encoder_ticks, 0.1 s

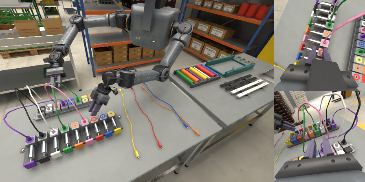R joints 81 62 -104 82 -1 20 -95, 684 -306 172, 67 64 -37, 66 -75 -9, 24. L joints 50 -5 -24 63 -41 -70 36, 713 -23 141, 54 -22 -81, -51 -86 -11, 24. Torso joints 447. Base. Camera 1027 341 678, -70 -29 -65, -43 90 7
2964,2752,864,2986,2036,2279,968,24,2612,1989,1776,2765,1578,1254,2454,24,447,0,0,2048

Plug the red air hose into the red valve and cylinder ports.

3047,2778,869,3063,1882,2340,1032,28,2636,2031,1755,2787,1515,1214,2397,28,446,0,0,2048
